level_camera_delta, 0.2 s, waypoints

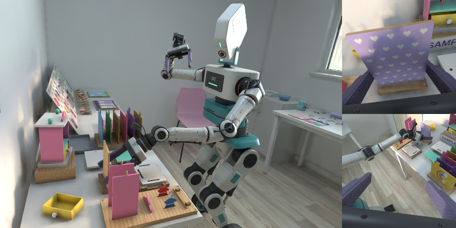R 55 127 1365, 3 64 -77, -90 35 25, 128. L -213 486 776, -77 54 -34, -40 0 92, 112. Base. Camera 1305, 3 29 96, 100 -9 0

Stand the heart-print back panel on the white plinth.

L500489500500500500486 B500500500
